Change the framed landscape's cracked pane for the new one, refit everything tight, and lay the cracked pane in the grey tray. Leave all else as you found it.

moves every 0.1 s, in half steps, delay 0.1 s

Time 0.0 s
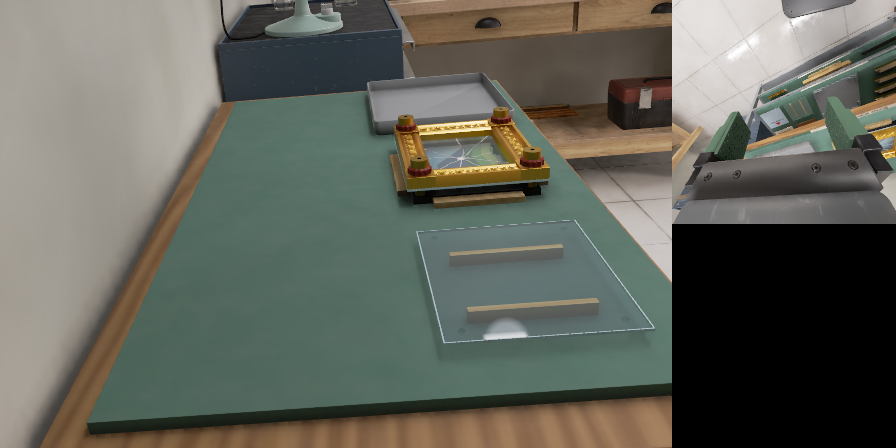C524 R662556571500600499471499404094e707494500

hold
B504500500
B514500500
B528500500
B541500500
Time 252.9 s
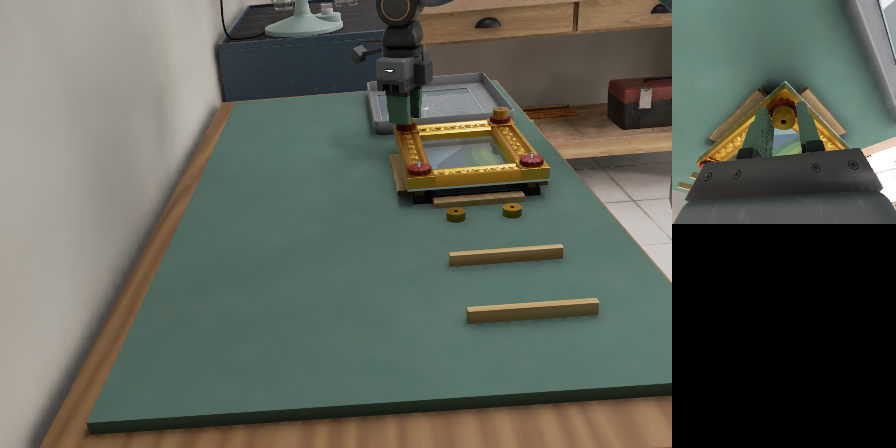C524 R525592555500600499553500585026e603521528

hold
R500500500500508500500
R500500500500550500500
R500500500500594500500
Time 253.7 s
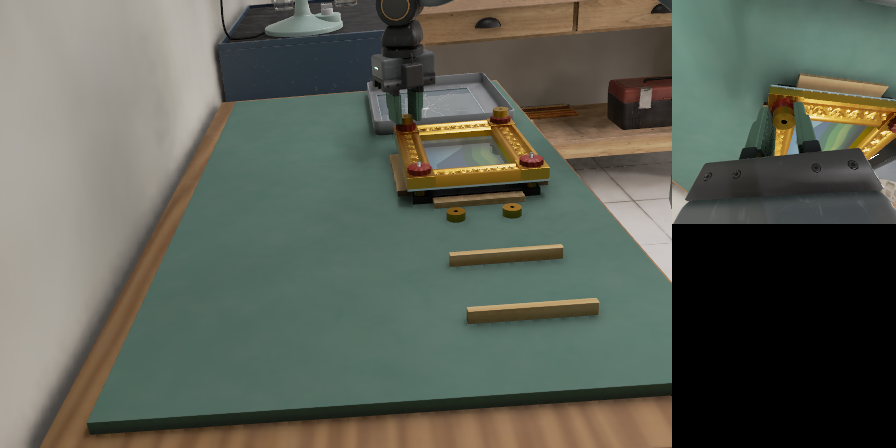C524 R525592555500600500600500508025e603520528

R500500500500616500500
R500500500500618500500
R500500500499618501500
R500500500499618501500
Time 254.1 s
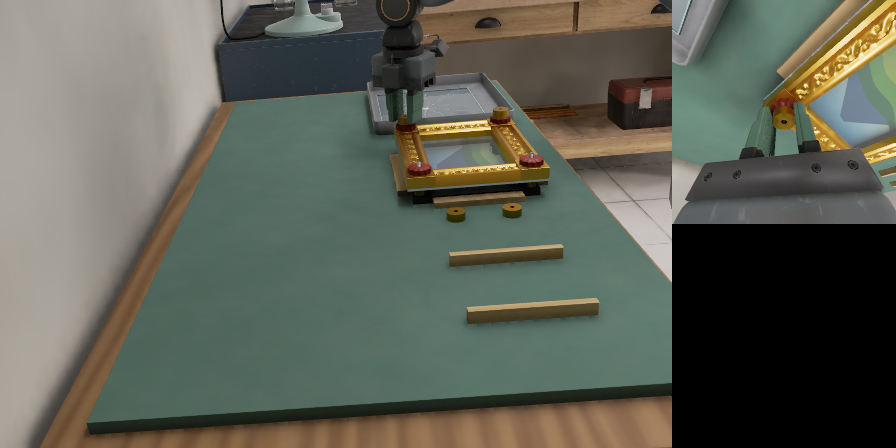C524 R526592555501600500569499427025e603520528

R499500501500620500500
R499500501500618500500
R499500501499616501500
R499500501499618501500
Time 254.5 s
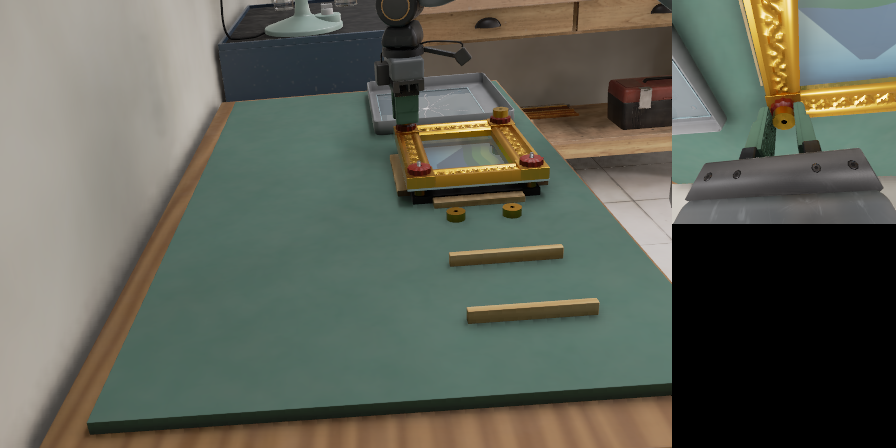C524 R526592555501600500485500401025e603520528

R499500501499618501500
R499500501499616501500
R499500501499618501500
R499500501499618501500
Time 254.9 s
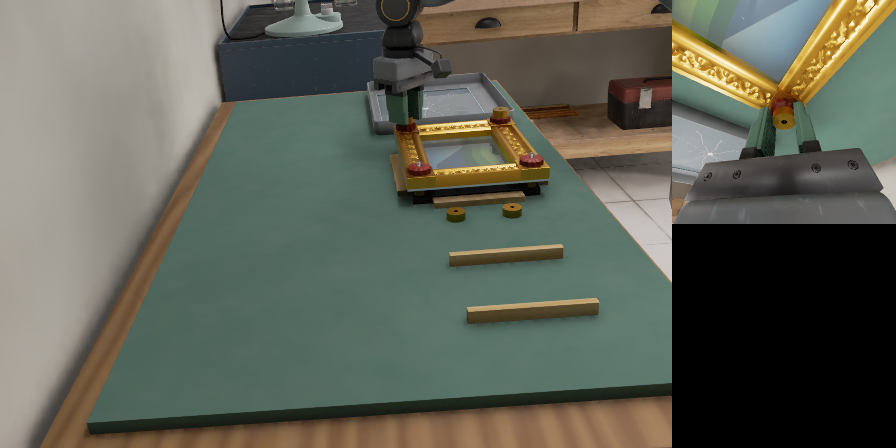C524 R526592554501600500414500449025e603520528

R499500501499618501500
R499500501499618501500
R499500501500620500500
R499500501500618500500
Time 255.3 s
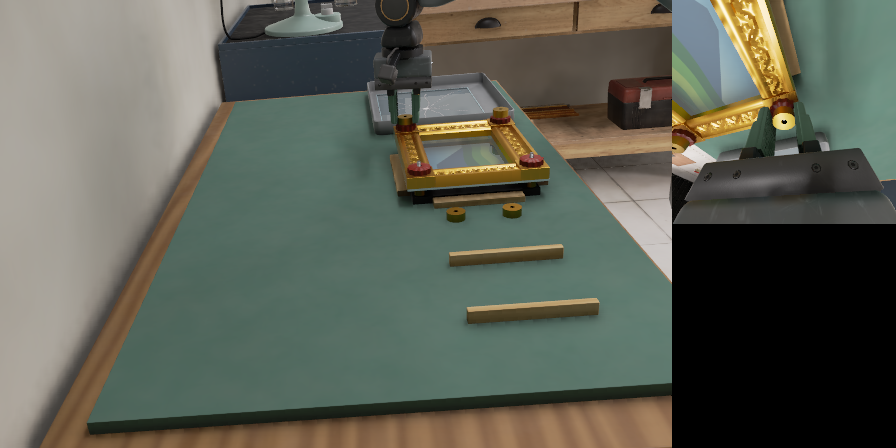C524 R525592554501600499407501536025e603521528

R499500501500616500500
R501500501500618500500
R501500501500618500500
R501500501500610500510
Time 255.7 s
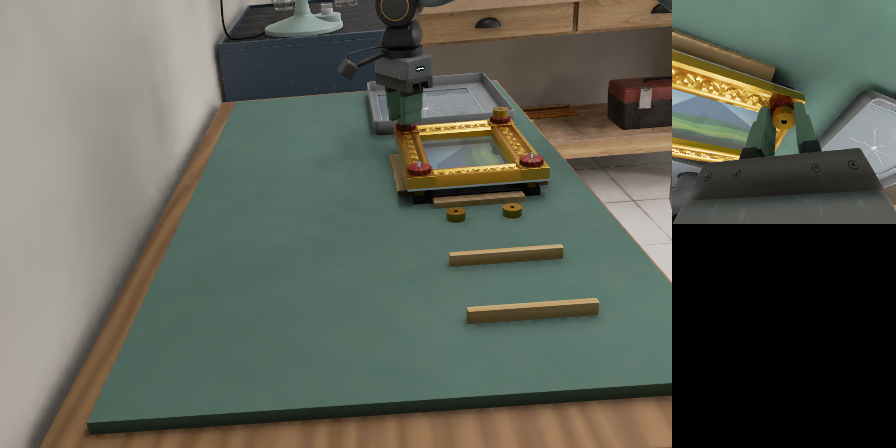C524 R525593555501600499470501595025e603521528

R500500500500570500505
hold
hold
hold
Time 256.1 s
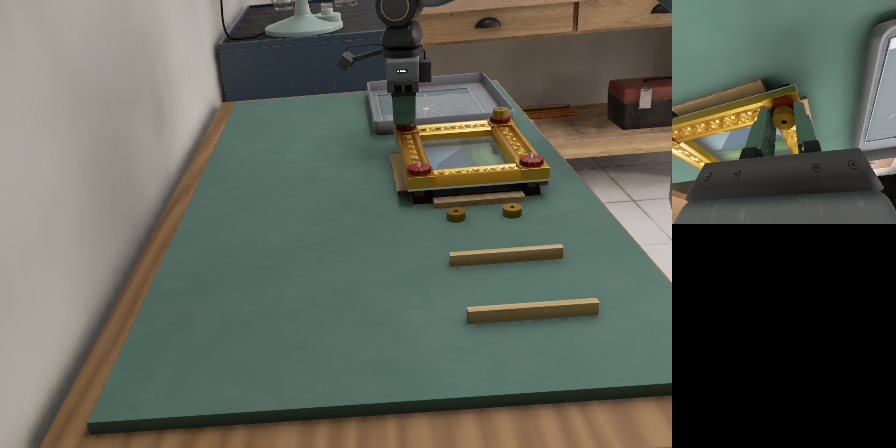C524 R525593555501600499512501599030e603521528

R500498500500500500500
hold
hold
hold
